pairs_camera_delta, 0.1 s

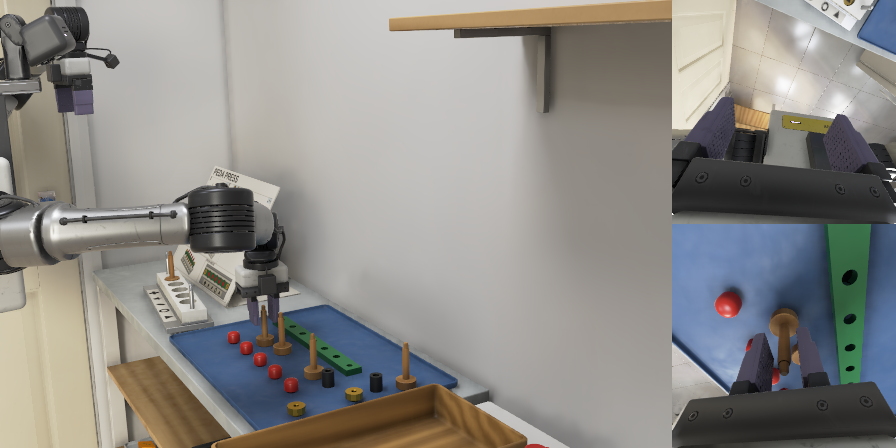R -143 182 1609, 3 97 22, 93 -11 35, 28. L -557 -248 1734, 3 97 22, 60 16 -78, 94. Base. Camera 596, -3 -97 -22

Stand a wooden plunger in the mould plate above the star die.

R: position x=+0 y=-1 z=+0 grip=-28
